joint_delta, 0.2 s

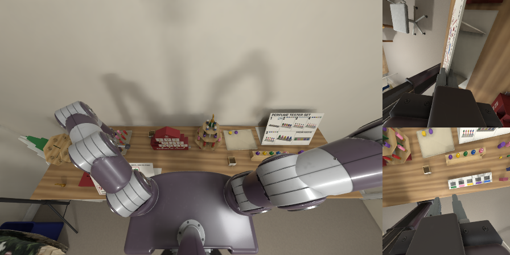R joints 78 4 30 116 31 30 -105, 180 -474 435, 26 0 -97, 0 -100 0, 30. L joints 42 53 24 87 -29 42 74, 245 455 247, -49 0 -87, 87 -1 -49, 7. Torso joints 973. Base. Head 0 57. Camera 11 1 1036, 54 0 -84, 0 -100 0

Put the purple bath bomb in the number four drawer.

R500501500499500500500500 L482481514525504486518493 B500500500
